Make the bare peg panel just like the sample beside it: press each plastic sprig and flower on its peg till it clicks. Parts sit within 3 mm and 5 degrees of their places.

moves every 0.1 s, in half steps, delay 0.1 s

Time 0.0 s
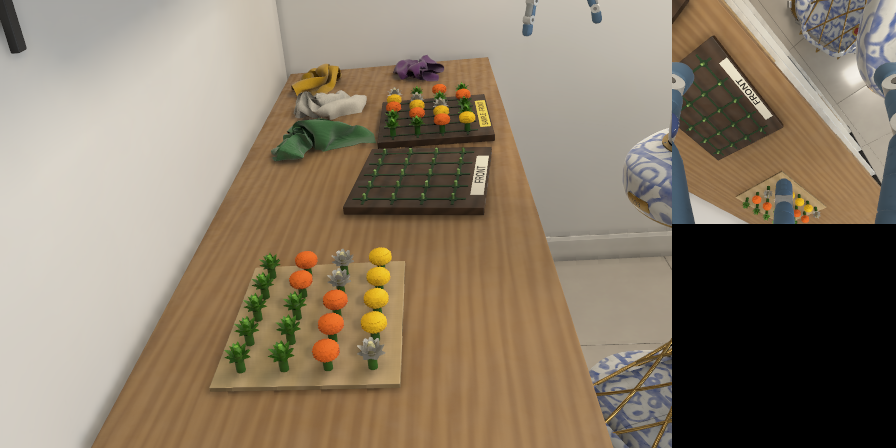C527 R595586607500600500525500403142t500418647i571541647m429541647e670515574

hold
R494502496t500506500i495497500m505497500
R487504489t500512500i490494500m510494500
R475510480500502502500t500511500i490494500m510494500
R466514473500504502500t500509499i491495499m509495499
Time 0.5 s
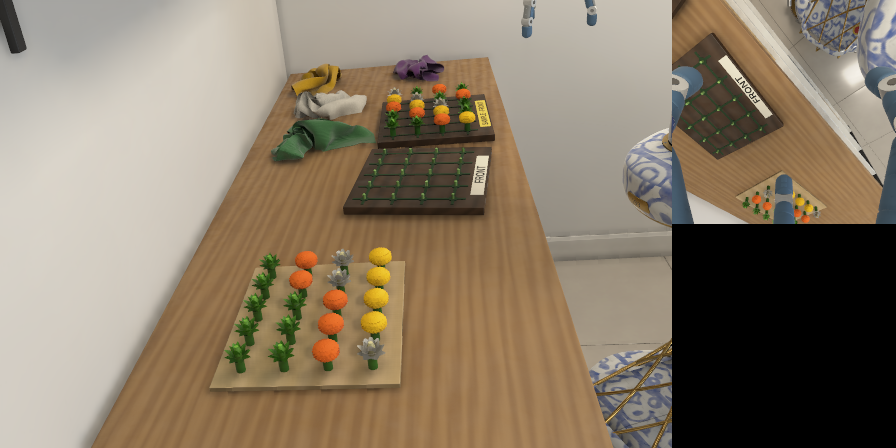C527 R592588604499600500524500403124t500430647i560535647m440535647e668515574

R454520465498506502500t500506500i491495500m509495500
R443524456498508504500t500505500i490495500m510495500
R439526451498510506500t500506500i490494500m510494500
R438526449498510506500t500507500i490494500m510494500
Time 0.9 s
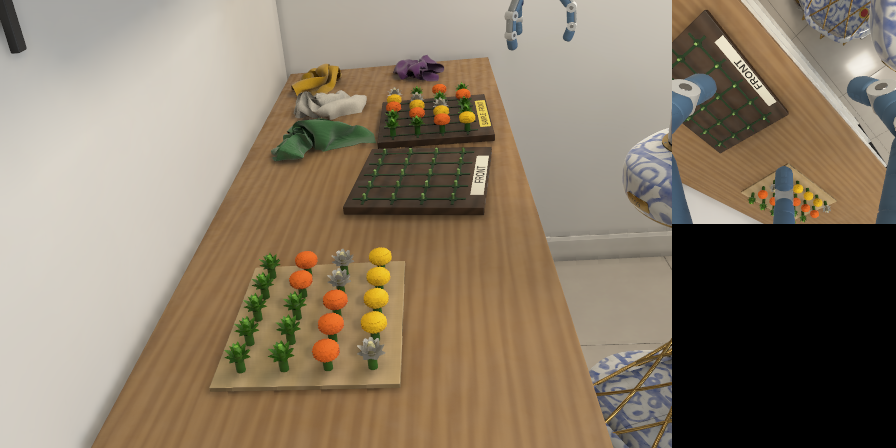C527 R582592596498600499519499402104t500436647i550529647m450529647e659515572

R438526449498510506500t500508500i490494500m510494500
R436528449498510506500t500508500i490494500m510494500
R436526449497512508500t500508500i490494500m510494500
R436526449497514508500t500508500i490494500m510494500
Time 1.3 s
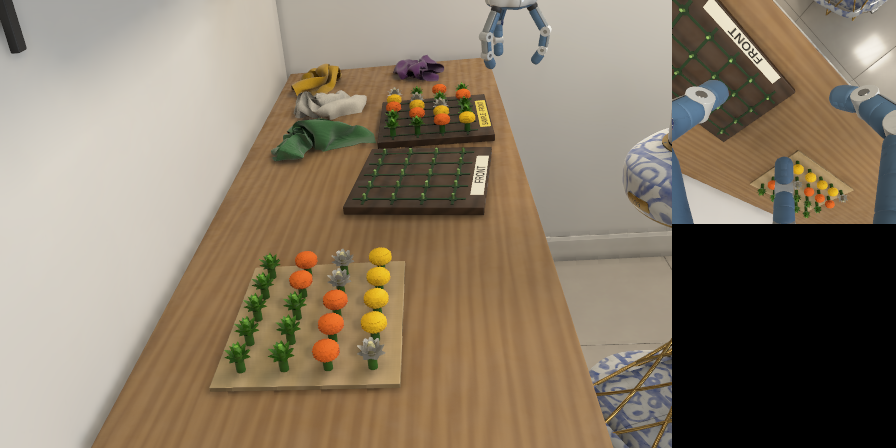C527 R566598584494600498510498400077t500447647i537521647m463521647e649515570

R438526449497514508500t500509500i489494500m511494500
R438526449497512508500t500510500i490494500m510494500
R438528449495514508500t500512500i495497500m505497500
R436528449495514510500t500512500i496498500m504498500
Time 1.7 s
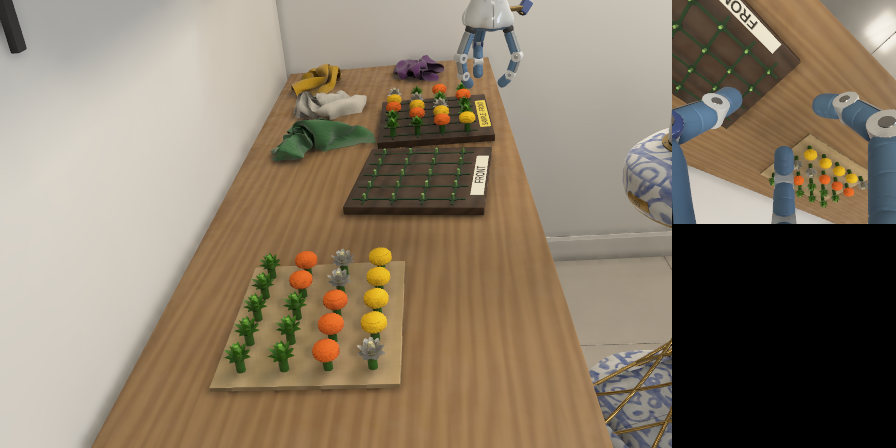C527 R553604573489599497500496400053t500460647i528516647m472516647e638517566

R436526449497514510500t500512500
R436526447497514508500t500504499i491495498m509495498
R436526447495516508500t500514495i479488491m521488491
R436528449495516510500t500502499i498499499m502499499
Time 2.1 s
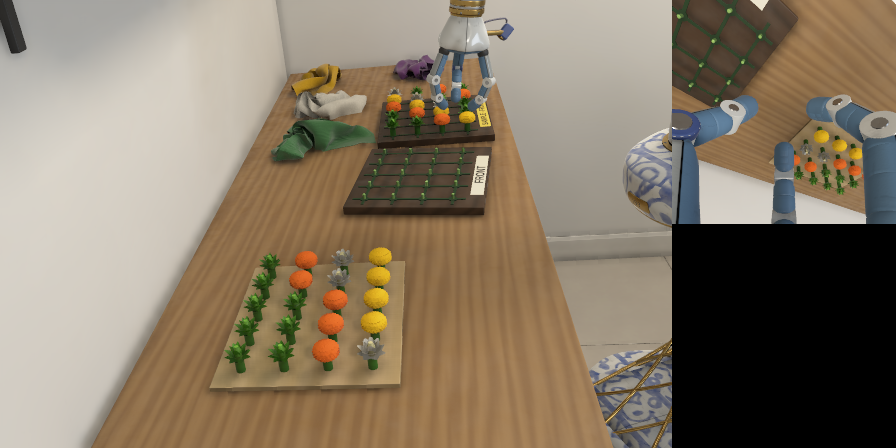C527 R539610562484599496489494401024t500473644i515509643m485509643e627521561

R438526449497514510500t500501501i507504502m493504502
R438526449497514508500
R436526449497514508500
R436526449497514510500
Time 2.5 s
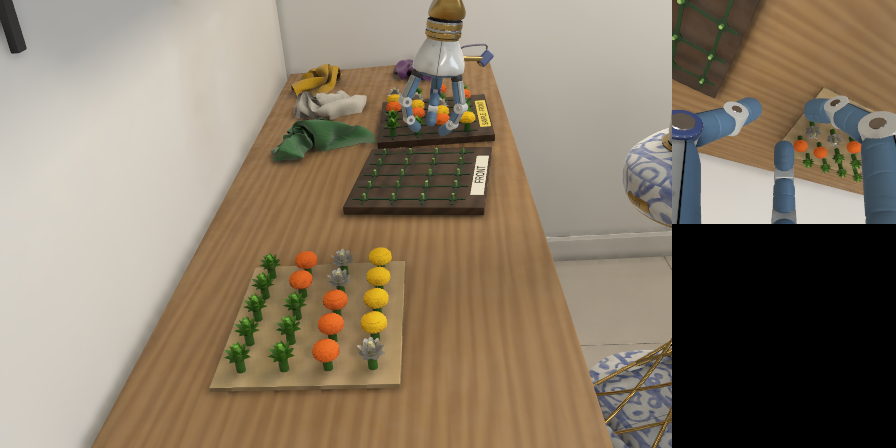C527 R526616552479598497479492403042t500471646i525515646m475515646e617526556

R436526449497514510500
R438528449495514508500
R436528449495514508500
R436526449497512508500e457546463
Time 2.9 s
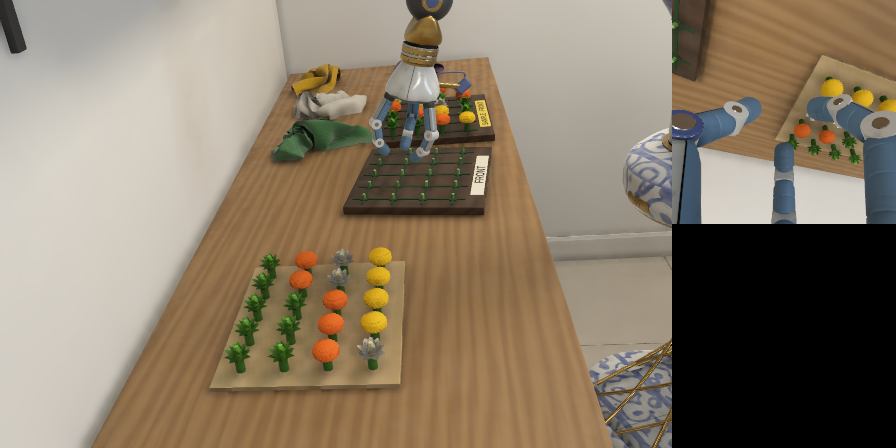C527 R512622541474597497470489405043t500471646i525515647m475515647e607535550

R436526449497512508500e457552463
R438528449497512508500
R437530451498510506500
R437530451498510506500
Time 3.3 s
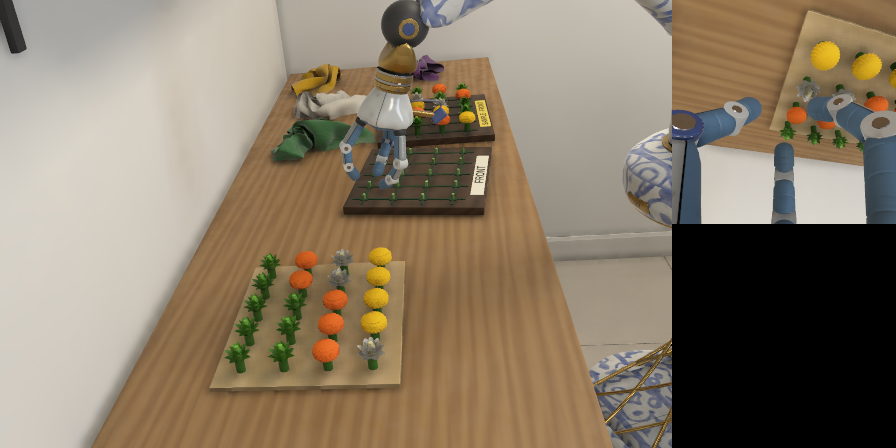C527 R500627532471596498464487408043t500471646i525515647m475515647e597547543

R437534453498508506500
R441536456498508506500
R450538464500506506500
R464538473
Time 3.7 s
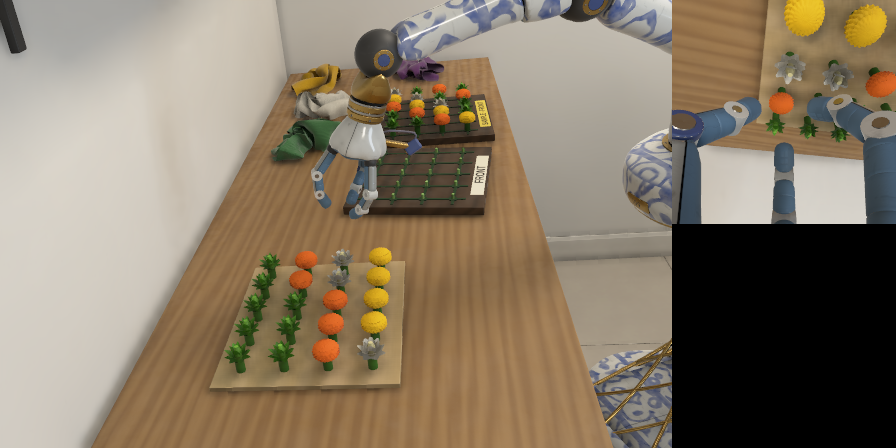C527 R488635522468595499459485410043t500471646i525515647m475515647e588564539

R477534484
R488526493498500502500
R496514500
R500506500
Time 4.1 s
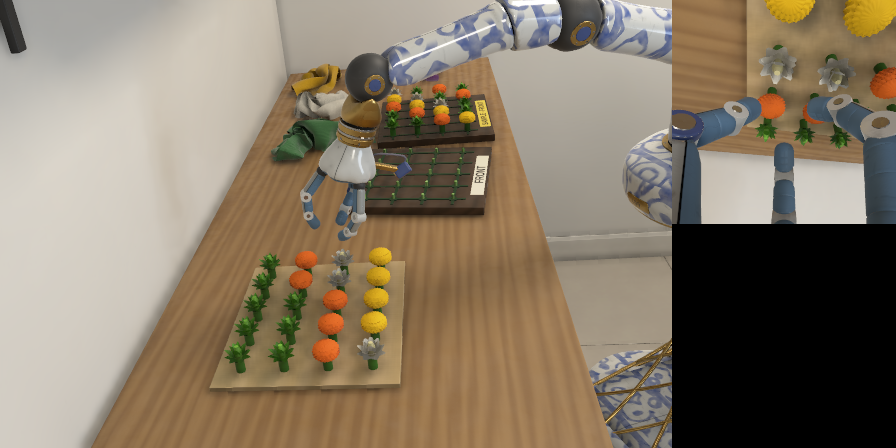C527 R485641520468595498459484410043t500471646i525515647m475515647e585570539

R500500500
hold
hold
hold
R504510502
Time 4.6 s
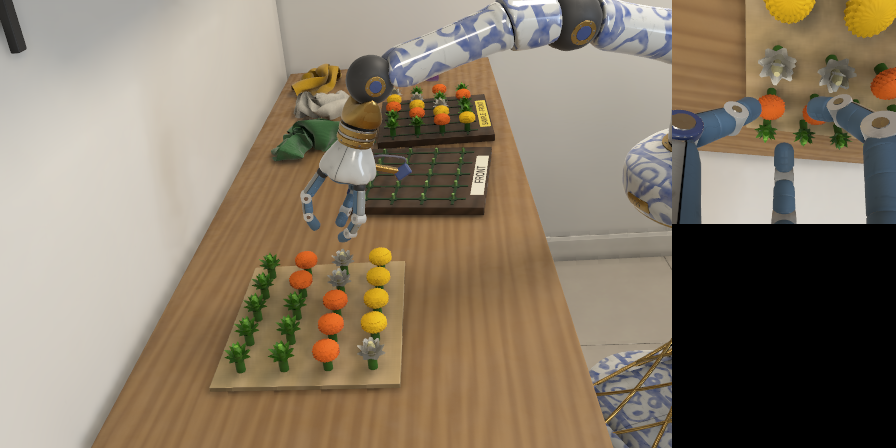C527 R485641520467594498459484410043t500471646i525515647m475515647e585570538

R508522507
R511538509
R513548509
R512550507
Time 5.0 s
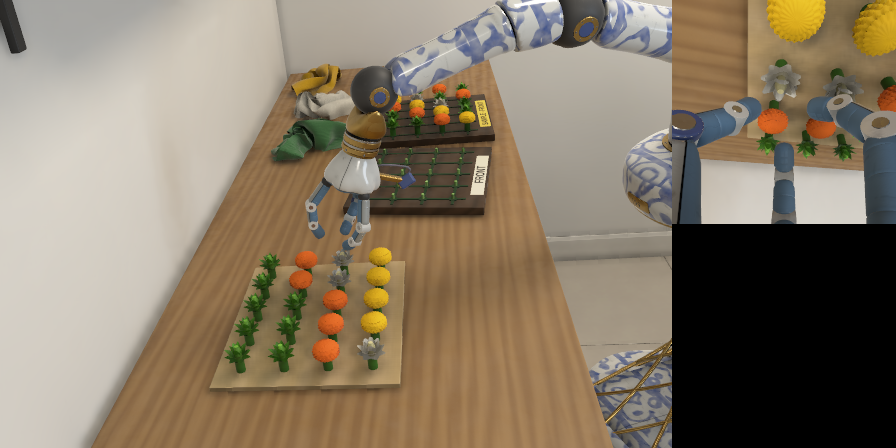C527 R488649522467594498459484410043t500471646i525515647m475515647e586569538

R508544505
R504534502
R502522500
R500510500
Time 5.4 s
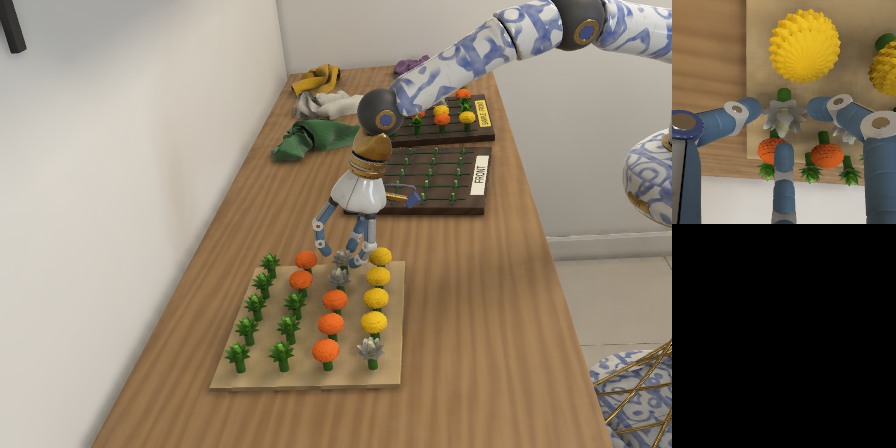C527 R488656522467594498459484410043t500471646i525515647m475515647e585570537

hold
hold
R500500500t500502500i498499500m502499500
Rt500505500i496497500m504497500
hold
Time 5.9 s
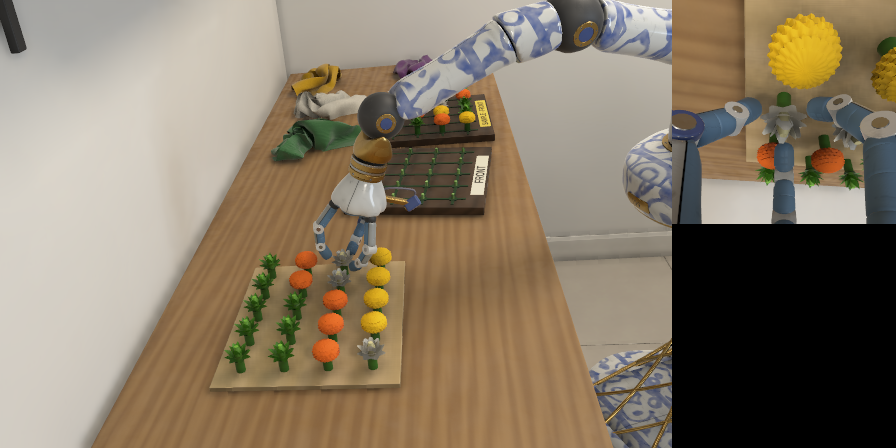C527 R488656522467594498459484410037t500474646i523513647m477513647e585571537

Rt500504500i496497500m504497500
Rt500505500i496498500m504498500
Rt500499500i495498500m500500499
Rt500503499i496498498m505497498
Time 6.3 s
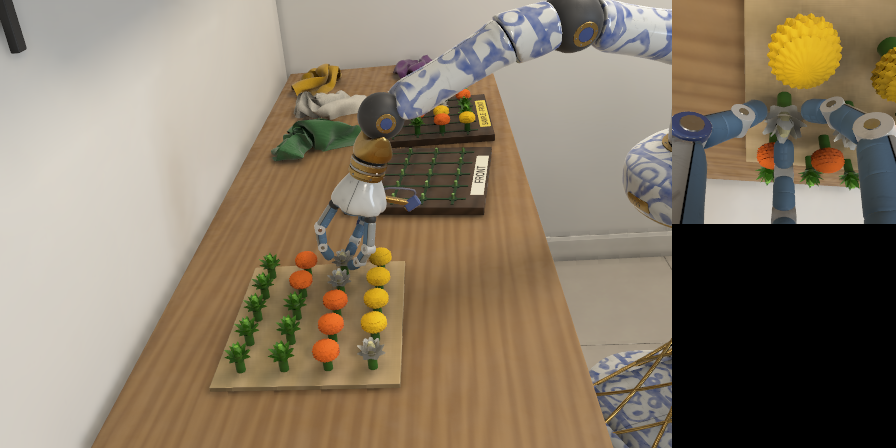C527 R488656522467594498459484410033t500476647i521512647m478513647e585571537

Rt500507497i491494495m511494495
R500498500t500509496i490494495m512493495
R500488500
R500478502i491495496m510494496
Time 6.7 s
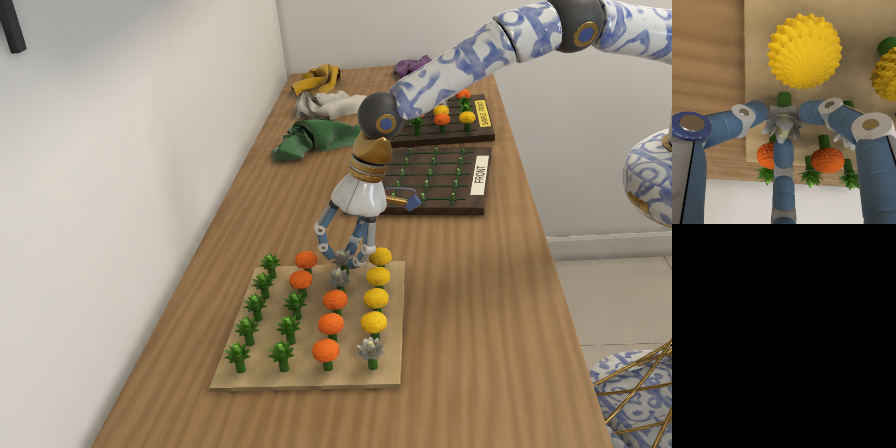C527 R488655522467594498459484410031t500477646i520511646m479512646e585570537

R502466502t500508497
R501456508i491494496
R506446531
R512444561
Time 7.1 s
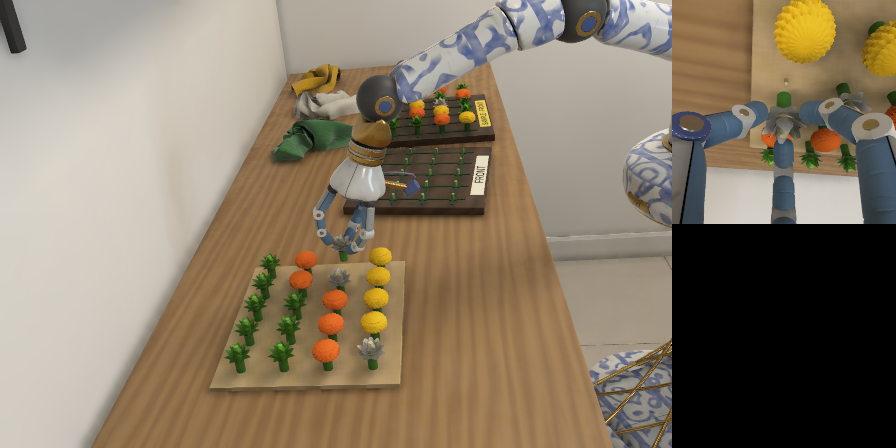C527 R489647525467594498459484410030t500477646i520511646m479512646e587565539

R518454588500502500500e520440532
R523470602m511494495
R522482608m510494496
R522488612500502498500
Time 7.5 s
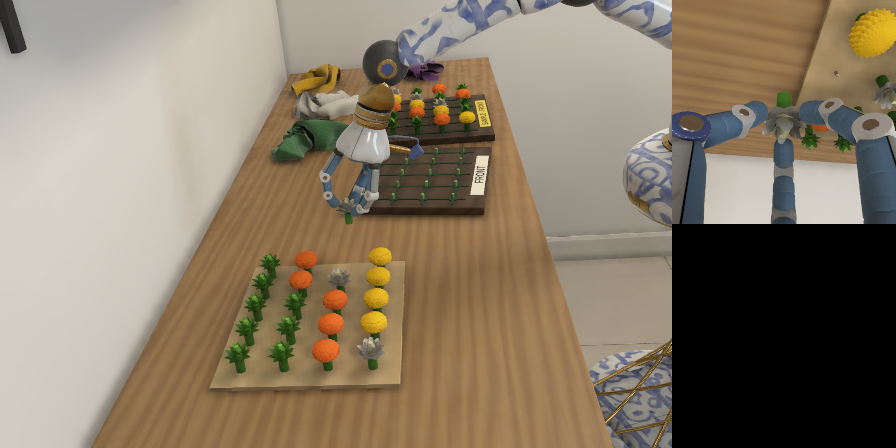C527 R493639545466594498458484411030t500477646i520511646m479512646e591552548

R522490612500504498500
R522490612502504500500
R522490612502504500500
R522492612
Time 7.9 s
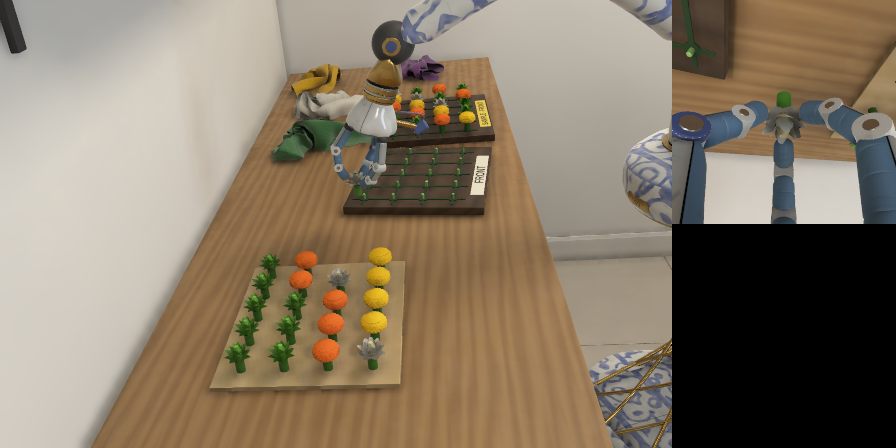C527 R498637569466594500456484412030t500477646i520511646m479512646e593546559

R522494612500504500500
R522494612
R524496610500504498500
R522496612e504498548
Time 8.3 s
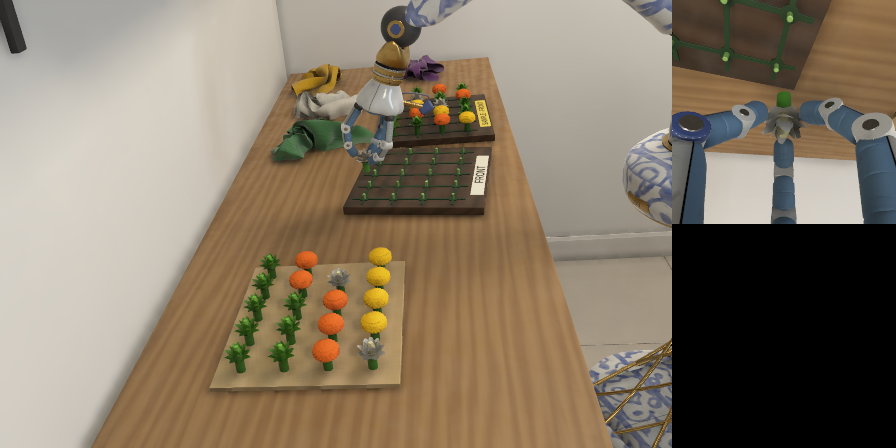C527 R503636593467594500454484413030t500477646i520511646m479512646e595543572

R522498612500502500500e504502548
R522498612502504500500
R522500612
R522500612500502500500
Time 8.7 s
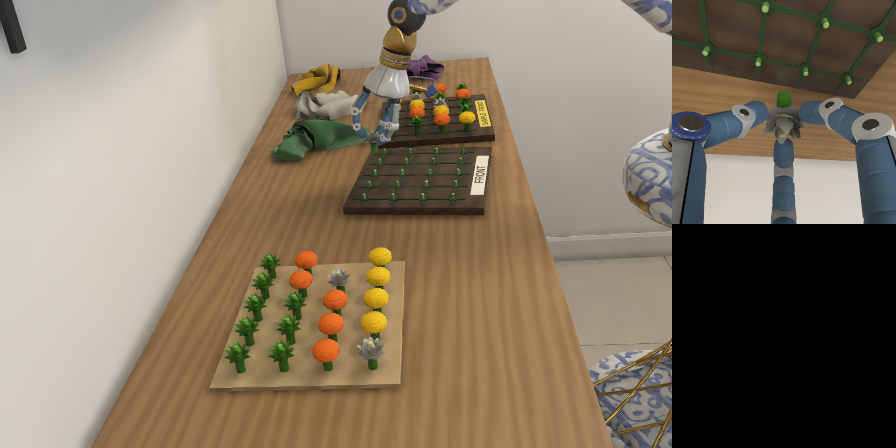C527 R508636616467594501452484414030t500477646i520511646m479512646e596544582

R524502614500502502500
R524504610
R521506600
R518512588500502500500i492493496
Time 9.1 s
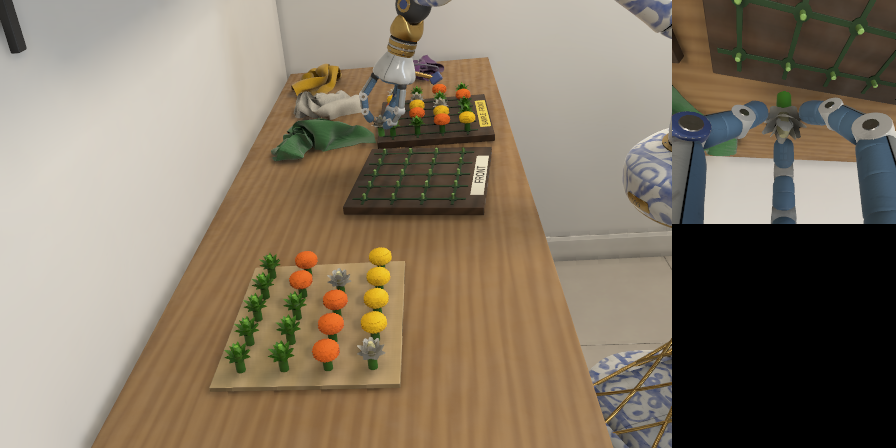C527 R513637639466594501451484414030t500477646i520511646m479512646e597548595

R512516561
R505520534
R501512512
R502504504
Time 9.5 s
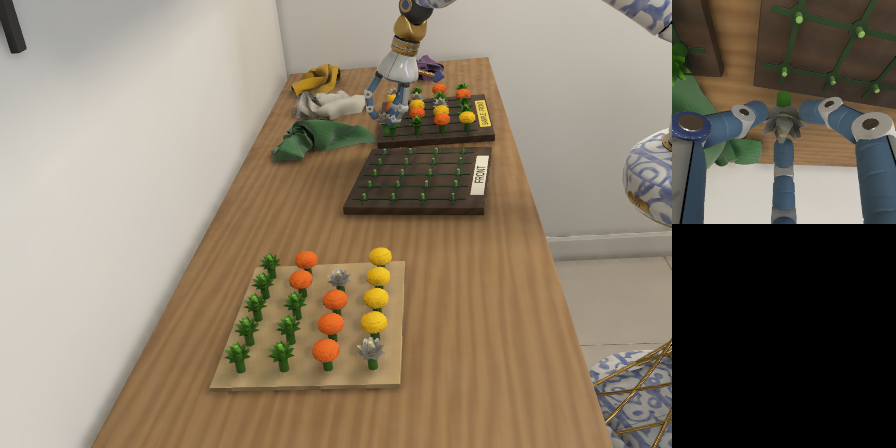C527 R514640648466594501450484415030t500477646i520511646m480512646e596553601

hold
hold
R494510496
R488522495
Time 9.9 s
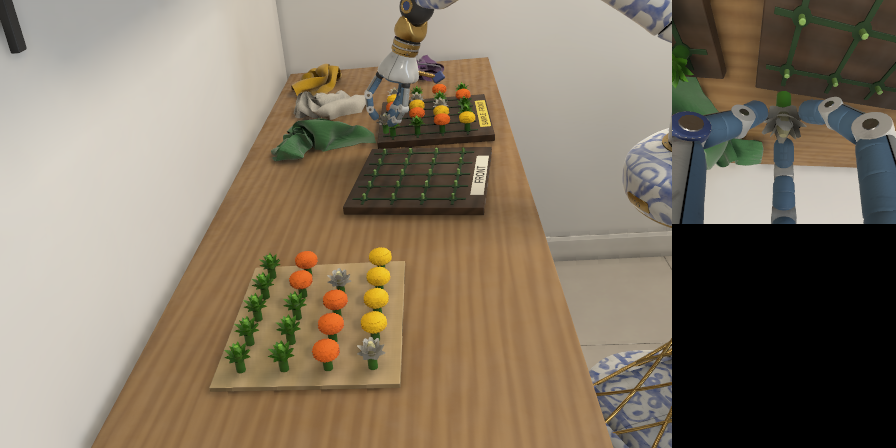C527 R514642648466594502450484415030t500477646i520511646m480512646e596553601

R490526495
R496524498
R500512500
R500504500
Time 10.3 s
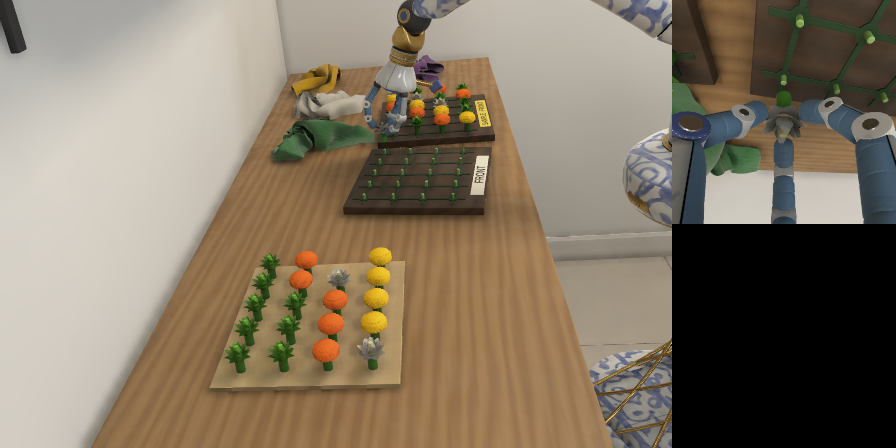C527 R513646647466594502450484415030t500477646i520511646m480512646e595555602

hold
hold
R500510500
R500518500
R500520500
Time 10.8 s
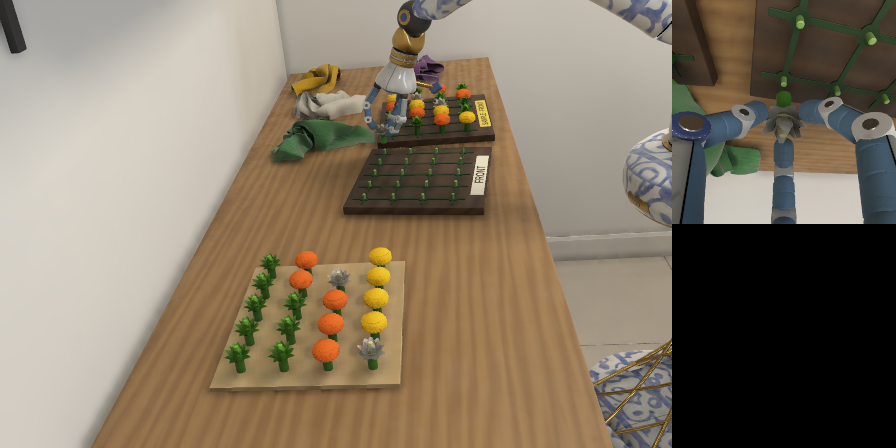C527 R513647647466594502450484415030t500477646i520511646m480512646e594556602

R500516500i491494496m509493496
R500514500
R500512500
R500508500
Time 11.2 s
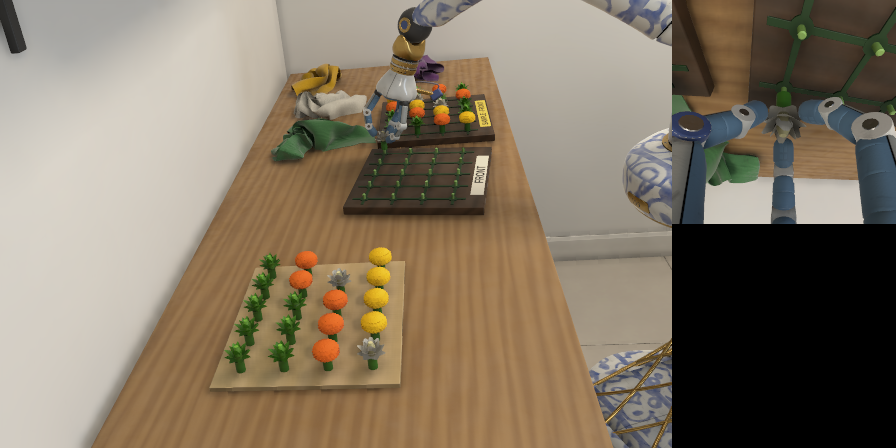C527 R513651647466594502450484415030t500477646i520511646m479511646e594558602

hold
hold
hold
R500516500t500512495i487491493m514491492
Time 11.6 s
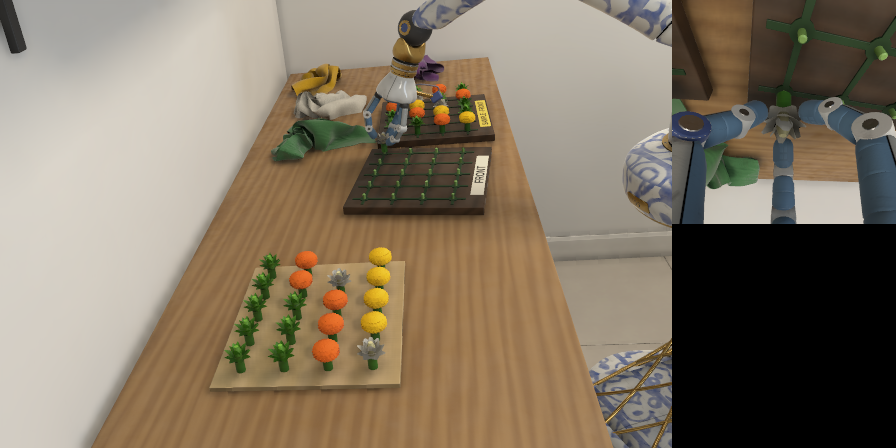C527 R513651647466594502450484415030t500477646i520511646m479511646e593558603

R500532500t500513495i485490492m516490492
R500528500
Rt500515494i482490491m520490490
R500508498t500516493i480488490m522488489
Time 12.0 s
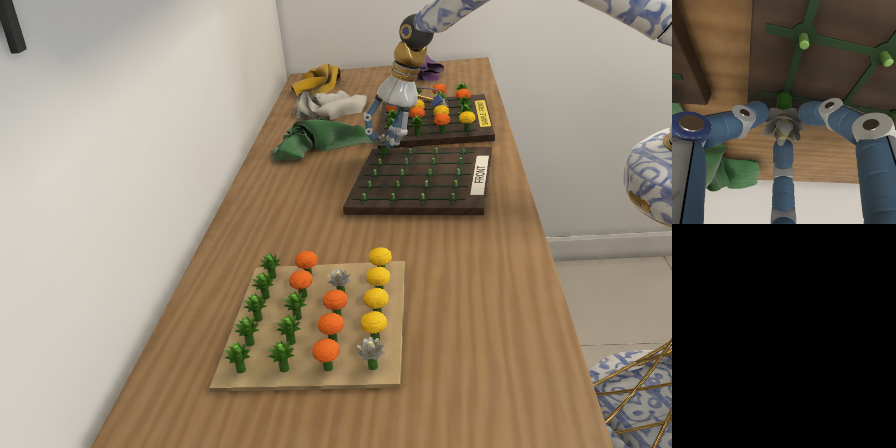C527 R513653647465594502451484415030t500477646i519511645m479512646e593559603

R500492498t500518492i478487488m524487487
R500490498
Ri477487487
hold
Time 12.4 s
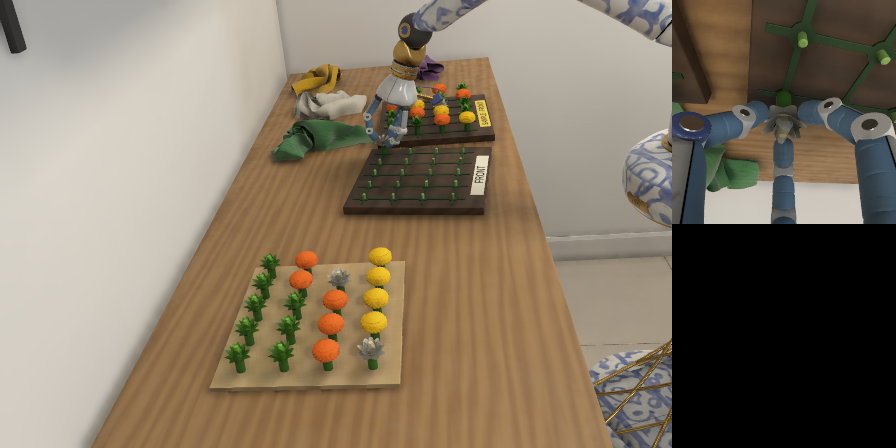C527 R513652647466594502450484415029t500477646i519510646m480511646e593558603

hold
Rt500510496i488494494m512494495
Rt500501500i499500500m500500501
Rt500499500i501501500m499500500
Rt500499500i501501500m499501500
R500498500t500498499i501501499m498501499
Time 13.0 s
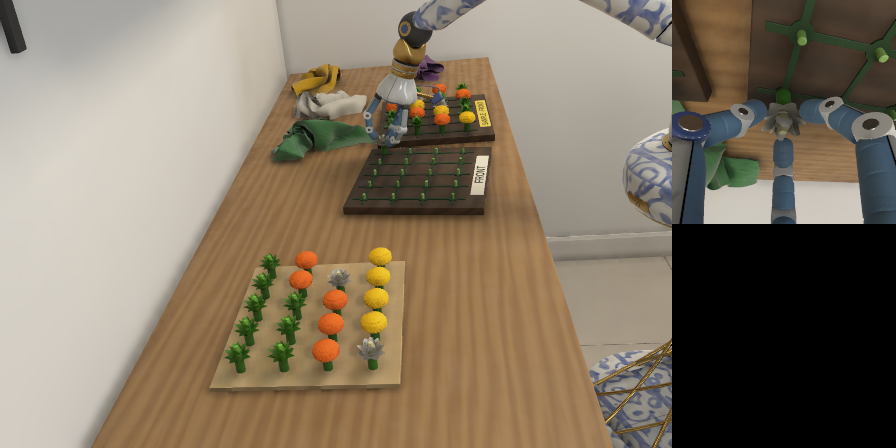C527 R513652647466594502450484415033t500475647i521512646m479511646e594558603

Ri502501500m497502500
Rt500497500i502501500
Rt500498500i503502500m498502500
Ri503502500m498502500
Rt500499500
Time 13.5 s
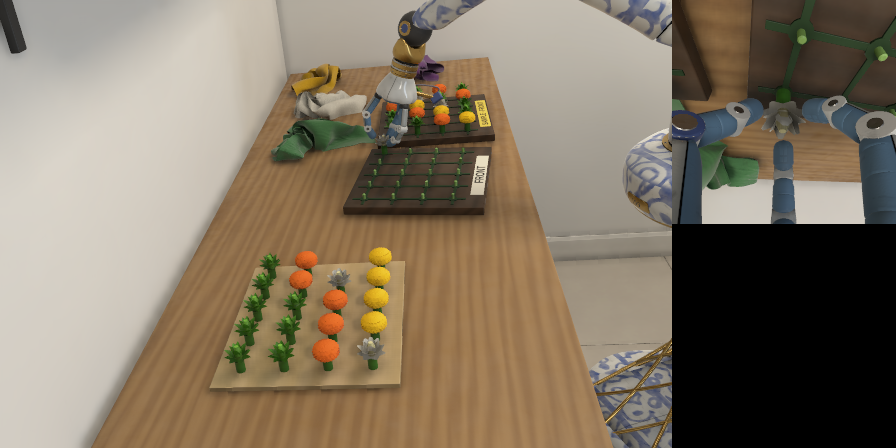C527 R513652647466594502450484415039t500472646i523513646m476513646e593558603

R500492498
R500476496m499501501
R500466478
R496464446e503464456
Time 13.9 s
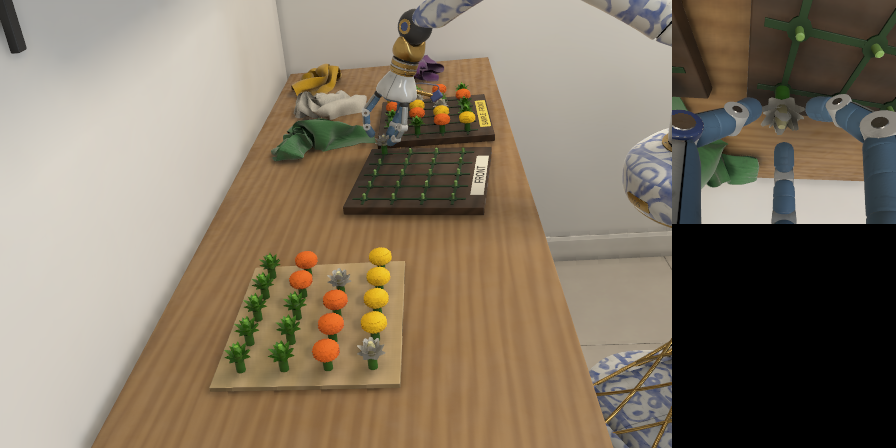C527 R513648647466594502450484415042t500471646i525514646m475515646e594555601

R494470415500500498500
R493480397t500499501
R494488391500498496500
R492492389500496494500
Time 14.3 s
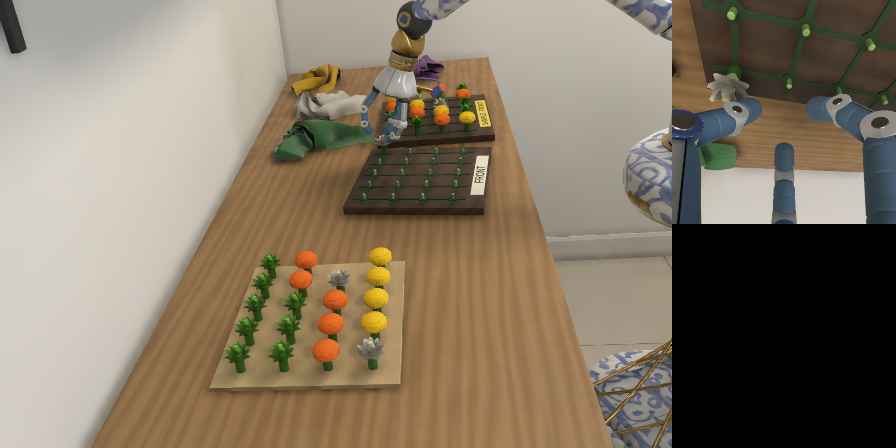C527 R511643628467594502450484415043t500471647i525514646m474515647e595547588

R492494387498496494500
R492496389498498494500
R492496389498498494500
R492498387500496494500
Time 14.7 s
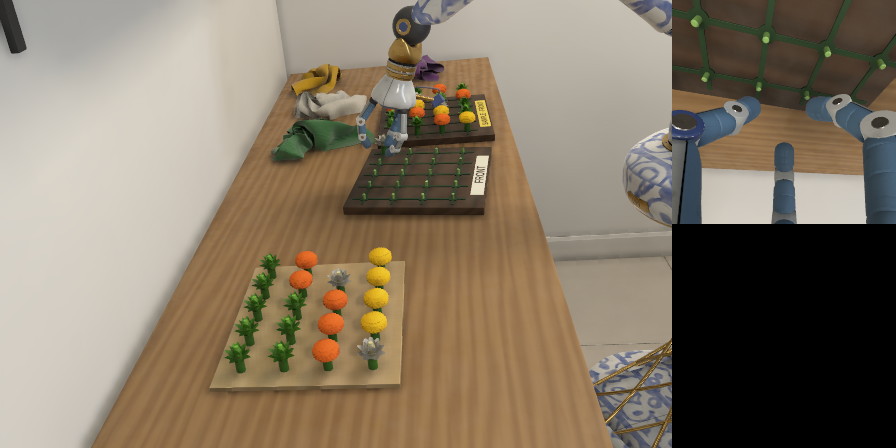C527 R510642605470596501451486414043t500470647i525514646m474515647e595544575

R492498389500496494500
R492498389498496494500e497504438
R492500387498496494500
R492502387500496494500
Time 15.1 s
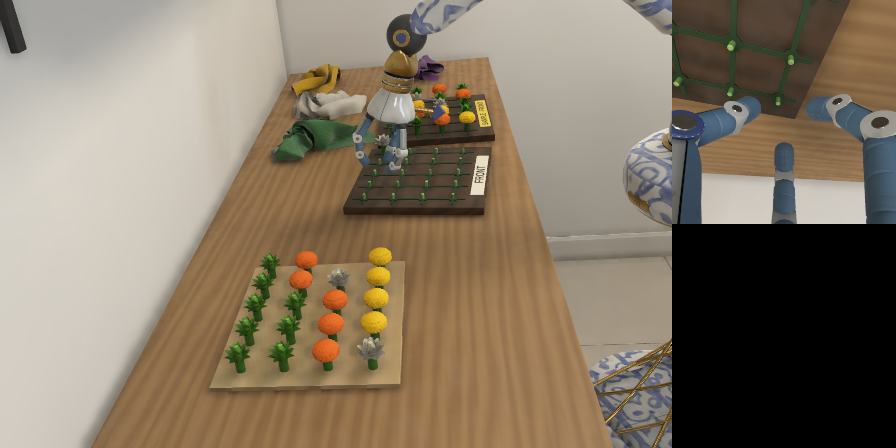C527 R508642581474597500453488412043t500470647i525514646m474515647e595544562

R494504389500496494500
R492506389498496494500
R492506389498498494500
R492506389498498494500
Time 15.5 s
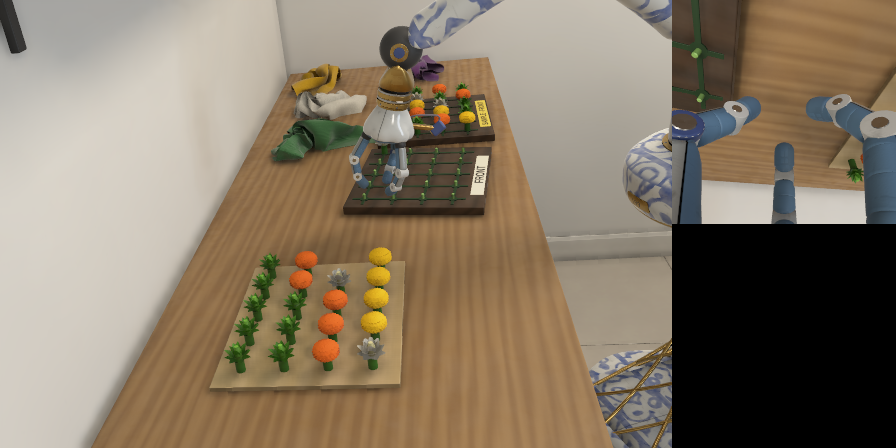C527 R506643554479598499455490411043t500470647i525514646m474515647e593548551

R492506389
R494508389500498498500
R494510395500498498500
R495516405
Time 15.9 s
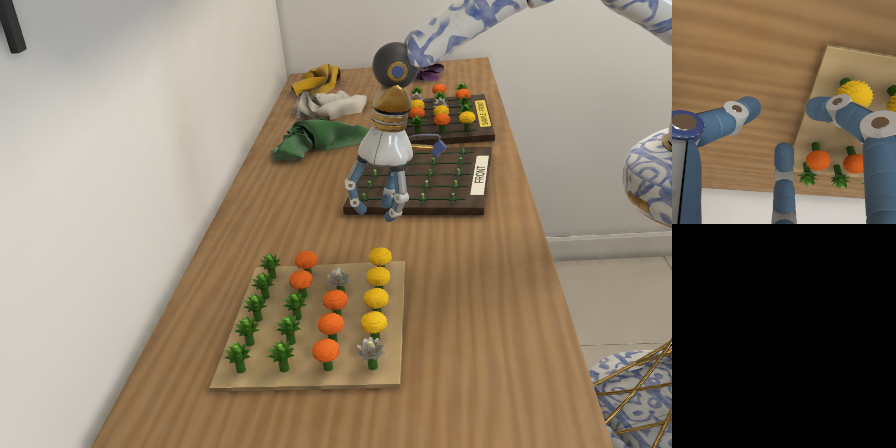C527 R505644534482598499456491411043t500470647i525514646m474515647e592555541

R495520429
R497520456498498500500
R497516480
R499508492
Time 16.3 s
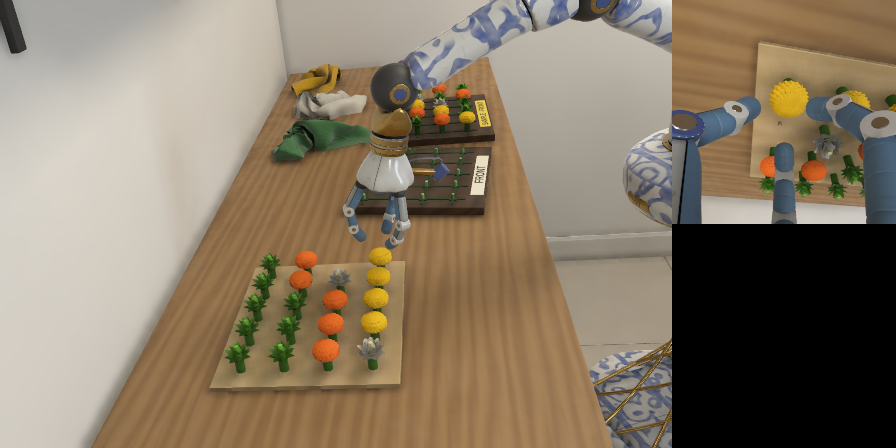C527 R504648521483598499457491410043t500470647i525514646m474515647e590560537

hold
hold
hold
R500508504
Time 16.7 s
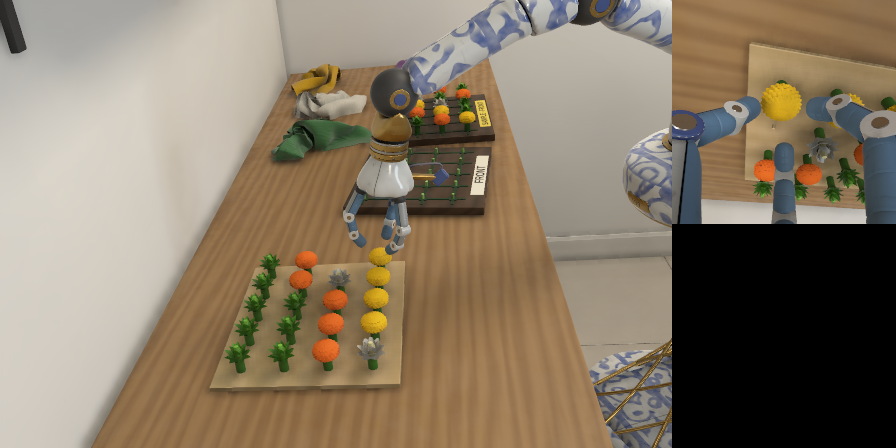C527 R504649520483598498457491410043t500470647i525514646m474515647e590560536

R502518504
R500526504
R500528502
R500522500
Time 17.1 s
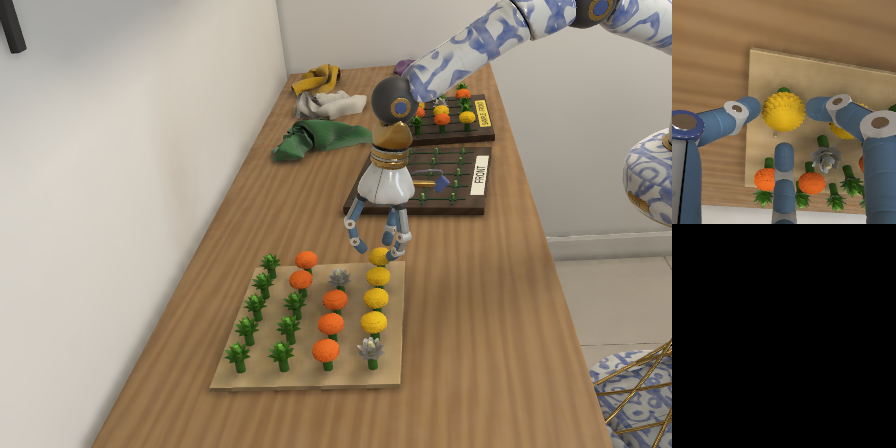C527 R504654521483598498457491410043t500470647i525514646m474515647e589562536

R500516500
hold
hold
Rt500504500i498499501m503498500
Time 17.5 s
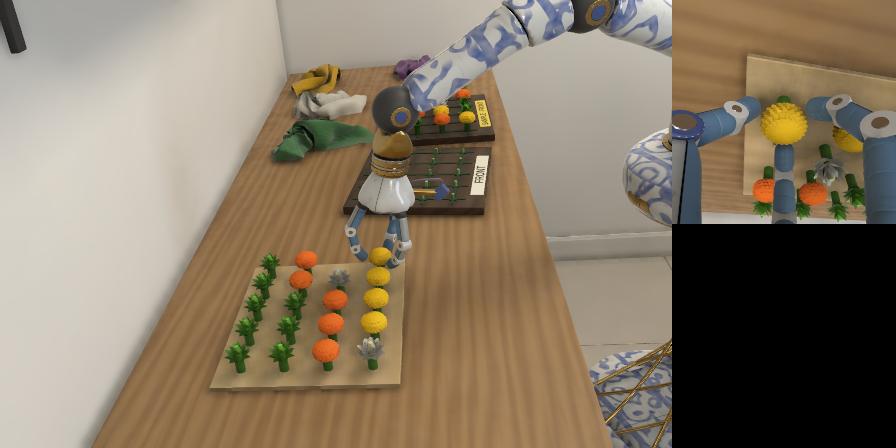C527 R504656521483598498457491410043t500470647i525514646m474515647e589563536

Rt500506500i496498501m505497500
Rt500506500i496498500
Rt500506500i495497500m505497500
Rt500502499i497499499m502498499
